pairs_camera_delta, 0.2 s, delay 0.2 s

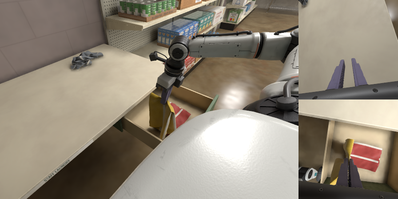R 66 6 648, -11 64 76, 60 -57 57, 3. L -543 194 402, -8 23 97, 72 69 -10, 22. Base. Head -52 42. Camera 1333, 0 -74 -67

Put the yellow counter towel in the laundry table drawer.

R: position x=+14 y=+3 z=+27 rotation rx=-1.5 ry=-0.9 rz=+1.0 grip=-3 | L: position x=+0 y=+0 z=+0 rotation rx=-0.1 ry=+0.0 rz=+0.0 | base forward=+0 left=+0 turn_left=+0.0
